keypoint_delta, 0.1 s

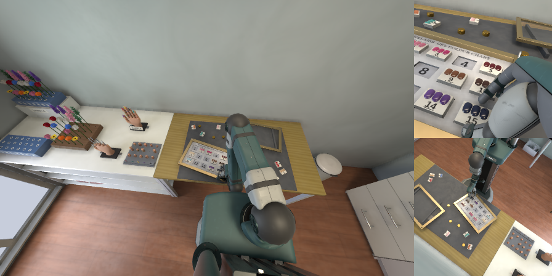R 92 927 353, -47 86 21, 41 0 91, 22, tips 15 21 124, 15 72 125, 7 44 63. Base. Camera 967, 0 83 56, 100 0 0

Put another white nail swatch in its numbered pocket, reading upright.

R500493500498500496501500504t500499500i500501500m500499506 B500500500
